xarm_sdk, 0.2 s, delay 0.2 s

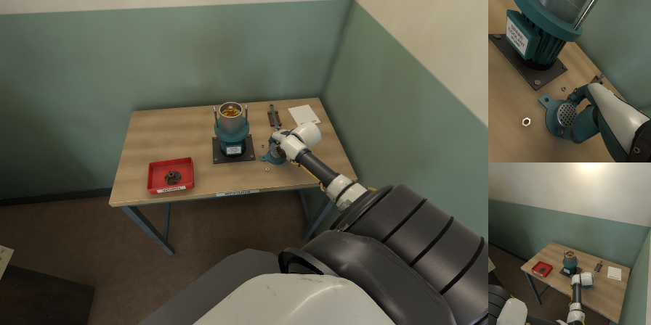R 428 -488 27, 0 0 -100, 98 -22 0, 44, tips 15 15 125, 24 74 126, 7 73 125, -10 40 61, -21 40 55. Base. Head -36 54. Camera 52 -49 732, 48 -35 -81, -59 -81 0
arm.set_servo_cartesian([428.5, -487.9, 26.9, 179.8, 0.0, 77.4])
arm.set_gripper_position(389)
arm.move_thumb(15.1, 15.0, 124.6)
arm.move_index(24.3, 74.4, 125.8)
arm.move_middle(6.6, 73.4, 125.3)
arm.move_ring(-9.8, 40.1, 61.0)
arm.move_little(-20.9, 40.1, 55.1)
base.move(0.0, 0.0, 0.0)
head.move(-36.1, 53.5)

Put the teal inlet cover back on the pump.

arm.set_servo_cartesian([429.3, -487.1, 60.2, 179.8, 0.0, 77.4])
arm.set_gripper_position(260)
arm.move_thumb(17.1, 38.1, 119.6)
arm.move_index(22.8, 62.1, 123.6)
arm.move_middle(6.3, 61.9, 122.2)
arm.move_ring(-9.8, 40.5, 57.8)
arm.move_little(-21.2, 40.8, 52.3)
